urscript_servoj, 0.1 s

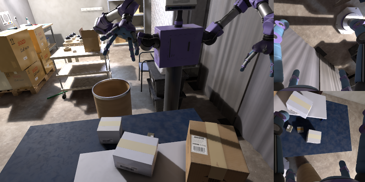R joints 37 113 127 -120 107 -51, 447 -492 1385, 56 -32 -77, -63 -76 -14, 195, tips 0 -110 179, 140 0 163, 0 109 179, -140 0 163. L joints -1 137 118 -70 81 -93, 444 406 1199, 0 0 -100, 0 -100 0, 195, tips 0 110 179, 110 0 179, 0 -110 179, -110 0 179. Camera 1301 -512 1657, -85 10 -52, 15 99 -5
servoj([0.6431, 1.9762, 2.2119, -2.0873, 1.8608, -0.8931]) # right
rq_move(0) # right
set_thumb([0.000, -0.110, 0.179]) # right
set_index([0.140, 0.000, 0.163]) # right
set_middle([0.000, 0.109, 0.179]) # right
set_ring([-0.140, 0.000, 0.163]) # right
servoj([-0.0246, 2.3952, 2.0544, -1.2222, 1.4197, -1.6310]) # left
rq_move(0) # left
set_thumb([0.000, 0.110, 0.179]) # left
set_index([0.110, 0.000, 0.179]) # left
set_middle([0.000, -0.110, 0.179]) # left
set_ring([-0.110, 0.000, 0.179]) # left

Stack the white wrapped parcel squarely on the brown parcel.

servoj([0.6299, 1.9729, 2.1832, -2.0668, 1.8409, -0.9056]) # right
rq_move(17) # right
set_thumb([0.000, -0.098, 0.179]) # right
set_index([0.146, 0.000, 0.157]) # right
set_middle([0.000, 0.097, 0.179]) # right
set_ring([-0.146, 0.000, 0.157]) # right
servoj([-0.0259, 2.3976, 2.0539, -1.2194, 1.4179, -1.6314]) # left
